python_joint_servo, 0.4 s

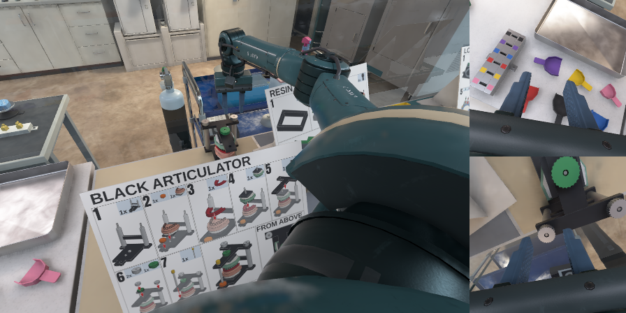R joints 77 57 -73 47 -99 91 -150, 520 -555 1015, -1 0 -100, 65 76 0, 40. L joints 82 81 -77 105 -98 52 12, 541 388 1140, 68 -19 -71, -26 -97 0, 43. Torso joints 487. Base. Head -49 43. Camera 84 -62 1419, 48 -55 -69, -75 -66 0
right.servo_j([1.349, 0.994, -1.273, 0.818, -1.732, 1.580, -2.623])
right.gripper.move(0.040)
left.servo_j([1.439, 1.406, -1.341, 1.834, -1.708, 0.904, 0.208])
left.gripper.move(0.043)
torso.move(0.487)
base.move(0.000, 0.000, 0.000)
head.move(-0.852, 0.756)

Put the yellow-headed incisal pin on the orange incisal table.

right.servo_j([1.385, 1.054, -1.232, 0.965, -1.651, 1.746, -2.283])
head.move(-0.850, 0.756)
